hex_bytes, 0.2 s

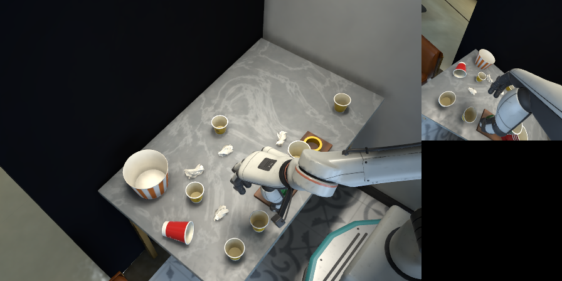R 60 959 476, 5 100 4, -76 1 65, 72, tips 21 20 177, 33 114 178, 9 113 178, -14 57 94, -30 56 85. Base. Camera 1152, -6 82 57, 100 7 0

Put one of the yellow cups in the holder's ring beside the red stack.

A2B7EB9177F08396EA78E800800800800800800800800800800800800800800800800800800
